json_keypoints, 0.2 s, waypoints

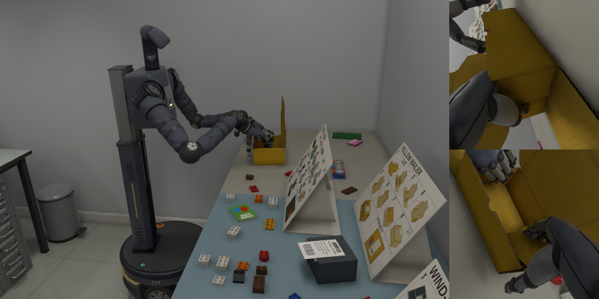R 549 -88 73, 13 -6 -99, 82 56 8, 91, tips 15 -6 124, 21 99 125, 4 100 125, -13 104 121, -27 98 106. L 618 120 46, 85 -1 -52, 0 100 -1, 0, tips 13 -46 121, 20 -57 125, 4 -57 126, -12 -57 122, -28 -54 109. Base. Camera 550 -1775 726, -9 93 -36, 100 8 -5
{"right": {"points": [533.0, -80.6, 191.6, 503.1, -118.6, 68.6, 594.4, -56.6, 77.1], "thumb": [15.0, -6.2, 124.3], "index": [21.1, 99.2, 125.4], "middle": [4.2, 99.8, 125.5], "ring": [-13.4, 103.8, 121.3], "little": [-27.3, 97.9, 105.6]}, "left": {"points": [515.4, 120.6, 108.8, 617.7, 129.8, 45.9, 617.6, 109.8, 46.1], "thumb": [12.7, -45.7, 120.9], "index": [20.0, -57.1, 125.2], "middle": [4.5, -56.8, 125.5], "ring": [-12.1, -56.6, 121.8], "little": [-28.0, -53.6, 109.3]}, "base": [0.0, 0.0, 0.000]}

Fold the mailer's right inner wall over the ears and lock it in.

{"right": {"points": [539.1, -89.5, 188.2, 514.6, -125.8, 64.8, 592.9, -56.6, 73.4], "thumb": [14.9, -2.2, 124.8], "index": [21.1, 96.4, 125.3], "middle": [4.2, 98.3, 125.4], "ring": [-12.4, 96.8, 121.8], "little": [-27.5, 97.0, 106.2]}, "left": {"points": [515.2, 122.1, 87.4, 619.0, 131.7, 27.1, 618.8, 111.7, 27.0], "thumb": [21.1, -78.0, 100.4], "index": [19.6, -34.3, 114.6], "middle": [4.8, -45.0, 119.6], "ring": [-11.6, -51.0, 119.6], "little": [-27.9, -53.4, 109.3]}}
